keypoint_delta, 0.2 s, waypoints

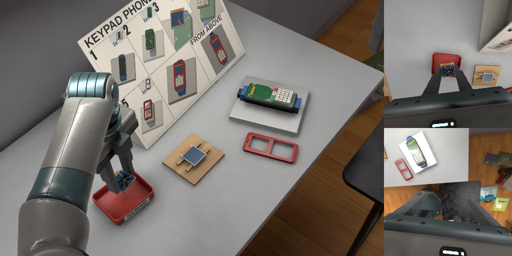R 402 632 752, 0 100 0, 80 0 59, 128. L -186 794 506, 1 100 0, 51 -1 86, 41. Camera 1673, -4 78 62, 100 5 0

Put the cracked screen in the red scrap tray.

R500500500 L489521492494501490504500507
